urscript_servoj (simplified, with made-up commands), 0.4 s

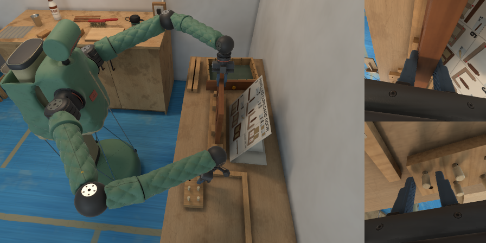R joints 102 60 -107 92 106 -98 -145, 756 -474 55, -31 2 -95, -8 -100 0, 34. L joints 108 23 -94 79 -65 83 -39, 875 -29 271, -2 -27 -96, 100 -8 0, 24. Torso joints 499. Base. Camera 721 -1030 1096, -4 66 -75, 100 3 -3
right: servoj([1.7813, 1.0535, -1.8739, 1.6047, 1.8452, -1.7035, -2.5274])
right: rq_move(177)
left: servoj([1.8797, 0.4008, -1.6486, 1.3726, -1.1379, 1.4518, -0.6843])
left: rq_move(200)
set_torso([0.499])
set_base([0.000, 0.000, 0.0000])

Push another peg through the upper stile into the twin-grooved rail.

right: servoj([1.7783, 1.0529, -1.8727, 1.6028, 1.8449, -1.7019, -2.5288])
right: rq_move(255)
left: servoj([1.8791, 0.4008, -1.6507, 1.3750, -1.1424, 1.4475, -0.6824])
left: rq_move(255)
set_base([0.000, 0.000, 0.0005])
